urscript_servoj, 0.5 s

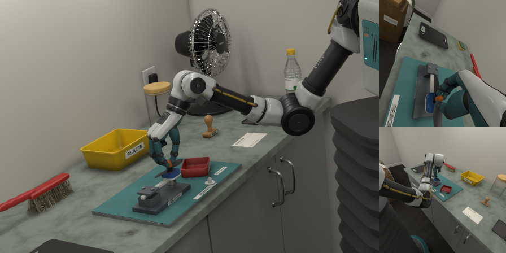R joints 26 17 96 28 -86 -15, 551 -294 106, 0 -1 -100, 94 34 0, 7, tips 15 34 124, 24 56 125, 6 57 125, -10 42 56, -22 42 51. Torso joints 456. Base. Camera 709 1344 742, -13 -94 -31, -97 18 -14
servoj([0.4553, 0.2979, 1.6766, 0.4913, -1.5064, -0.2694])
rq_move(236)
set_thumb([0.015, 0.034, 0.124])
set_index([0.024, 0.056, 0.125])
set_middle([0.006, 0.057, 0.125])
set_ring([-0.010, 0.042, 0.056])
set_little([-0.022, 0.042, 0.051])
set_torso([0.456])
set_base([0.000, 0.000, 0.0000])

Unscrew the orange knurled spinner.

servoj([0.7575, 0.3595, 1.2046, 0.9455, -1.8374, -1.2387])
rq_move(255)
set_thumb([0.016, 0.050, 0.118])
set_index([0.022, 0.049, 0.122])
set_middle([0.005, 0.048, 0.121])
set_little([-0.022, 0.041, 0.051])
set_base([0.000, 0.000, -0.0003])
